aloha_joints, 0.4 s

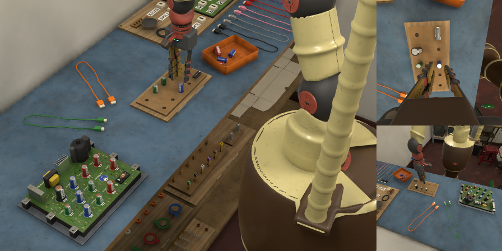R joints 29 27 32 87 0 33 67, 540 -287 850, 0 0 -100, -99 12 0, 28. Torso joints 245. Camera -86 982 1961, 31 -66 -69, -90 -44 1
[0.513, 0.476, 0.565, 1.515, -0.001, 0.578, 1.178, 0.21, 0.245]

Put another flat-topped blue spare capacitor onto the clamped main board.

[0.514, 0.518, 0.579, 1.494, 0.002, 0.543, 1.174, 0.21, 0.245]
